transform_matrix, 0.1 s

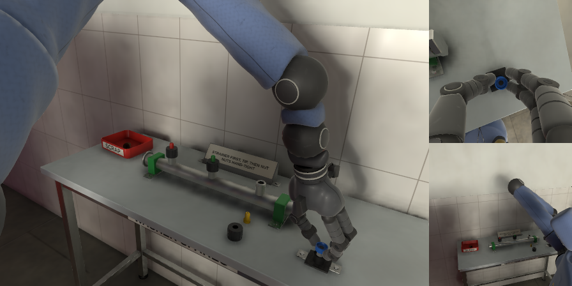R 258 -798 849, -3 -32 -95, -93 -34 14, 17, tips 0 -20 176, 15 18 177, -15 21 178. Base. Camera -159 -408 1293, 87 -29 -40, -30 -95 4
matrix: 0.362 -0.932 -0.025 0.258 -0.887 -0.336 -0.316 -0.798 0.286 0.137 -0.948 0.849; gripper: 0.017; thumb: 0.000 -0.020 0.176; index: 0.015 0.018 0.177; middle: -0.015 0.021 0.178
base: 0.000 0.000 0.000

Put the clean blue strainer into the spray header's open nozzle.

matrix: 0.362 -0.932 -0.025 0.258 -0.887 -0.336 -0.316 -0.798 0.285 0.137 -0.949 0.861; gripper: 0.001; thumb: 0.000 -0.014 0.174; index: 0.015 0.015 0.176; middle: -0.015 0.015 0.176
